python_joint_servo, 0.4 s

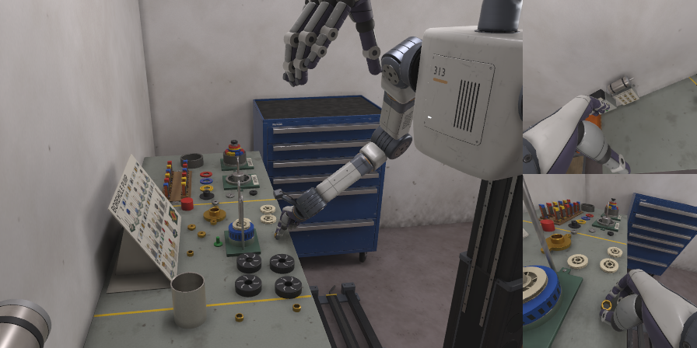R joints -28 31 -2 92 -19 -68 146, 274 -533 816, 40 -18 -90, -40 -92 0, 8, tips 15 30 125, 15 62 126, 6 44 70, -10 40 62, -21 39 56. L joints 117 45 -76 101 85 -98 55, 531 191 1496, 0 0 -100, -100 0 0, 96, tips 15 12 123, 21 -106 124, 4 -106 125, -13 -107 122, -28 -104 102. Torso joints 915. Base. Camera 823 665 1589, -35 -85 -39, -92 38 -1
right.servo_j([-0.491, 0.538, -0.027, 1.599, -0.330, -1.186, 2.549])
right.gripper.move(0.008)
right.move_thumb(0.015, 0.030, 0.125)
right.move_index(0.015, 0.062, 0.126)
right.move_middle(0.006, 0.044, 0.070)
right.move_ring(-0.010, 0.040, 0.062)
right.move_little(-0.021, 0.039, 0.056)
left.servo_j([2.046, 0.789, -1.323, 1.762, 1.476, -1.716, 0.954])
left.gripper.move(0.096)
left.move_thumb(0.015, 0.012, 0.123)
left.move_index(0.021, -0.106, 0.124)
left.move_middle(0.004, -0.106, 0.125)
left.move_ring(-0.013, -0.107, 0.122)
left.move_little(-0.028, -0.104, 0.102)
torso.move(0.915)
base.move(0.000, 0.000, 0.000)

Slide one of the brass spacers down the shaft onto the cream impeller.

right.servo_j([-0.503, 0.544, -0.017, 1.627, -0.321, -1.202, 2.540])
right.gripper.move(0.000)
right.move_thumb(0.015, 0.038, 0.123)
right.move_index(0.016, 0.053, 0.123)
right.move_middle(0.006, 0.044, 0.066)
right.move_ring(-0.010, 0.041, 0.058)
right.move_little(-0.021, 0.040, 0.053)
